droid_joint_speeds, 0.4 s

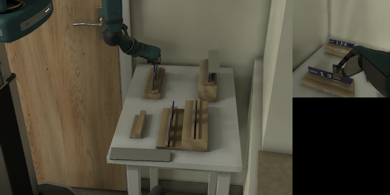R joints -35 68 114 -53 44, 475 331 124, 5 55 -84, 100 2 7, 0, tips 16 36 124, 17 51 125, 6 45 63. Torso joints 861. Camera 863 -1126 884, -24 82 -52, 96 27 -2

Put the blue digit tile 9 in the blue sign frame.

[0.01, 0.08, -0.03, -0.08, 0.11, 1.00, 0.000, 0.000, 0.000, 0.000, 0.000, 0.000, 0.000, 0.000, 0.000, 0.000]
